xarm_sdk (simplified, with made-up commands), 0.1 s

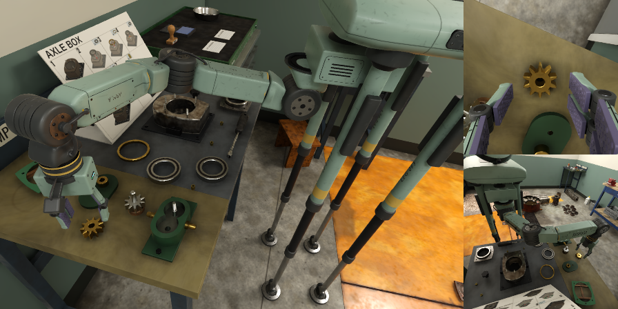R 696 410 64, 0 0 -100, 98 22 0, 62. Base. Camera 404 727 573, 0 -74 -67, -99 -8 10
arm.set_servo_cartesian([696.3, 410.2, 64.4, 179.9, 0.1, 102.7])
arm.set_gripper_position(441)
base.move(0.0, 0.0, 0.0)

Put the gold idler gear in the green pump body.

arm.set_servo_cartesian([696.0, 408.2, 45.4, 179.9, 0.1, 103.2])
base.move(-0.2, -0.1, 0.0)
